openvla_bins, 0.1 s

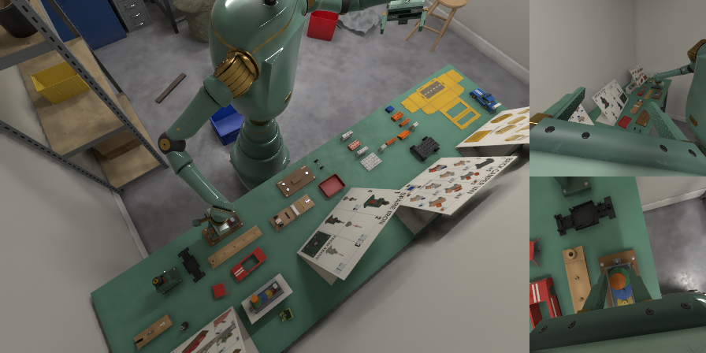R -220 231 1008, -32 56 77, -57 -76 31, 38. L 486 -529 842, -33 90 -30, -88 -19 43, 110. Base. Camera 1092, 2 -38 -93

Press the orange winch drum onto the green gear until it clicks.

128 126 122 128 128 128 101 128 128 128 128 128 128 255 128 128 128
